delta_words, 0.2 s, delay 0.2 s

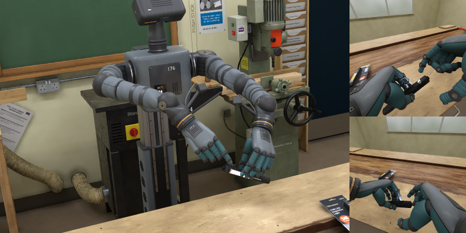R 99 562 1355, 53 82 21, 32 3 -95, 41, tips 15 8 124, 15 85 125, 6 44 74, -10 40 66, -22 39 60. L 155 612 1350, -52 85 -11, -22 -2 97, 14, tips 16 -28 124, 21 -58 126, 4 -57 125, -13 -56 121, -27 -54 109. Camera 710, -2 30 95, 100 7 0

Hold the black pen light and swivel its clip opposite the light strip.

R right 0 open 1t500500500i500500500m500500500r500500500l501500500 L left 1 away 3 tipaway 0 close 14t502480494i499512496m501506497r500501499l500500500
